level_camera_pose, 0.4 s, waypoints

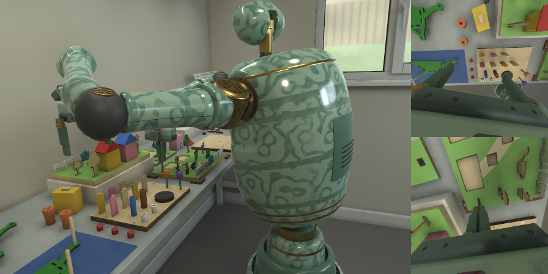R -182 363 1103, -3 100 -1, 92 2 -40, 2. L -323 214 790, 0 100 0, 62 0 79, 110. Base. Camera 420, -1 25 97, 100 5 0
R455591526497600499592502460002 L419553447500600500562500579110 B500500500

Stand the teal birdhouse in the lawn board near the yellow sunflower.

R454592525500600500592500460000 L419553448500600500562500579110
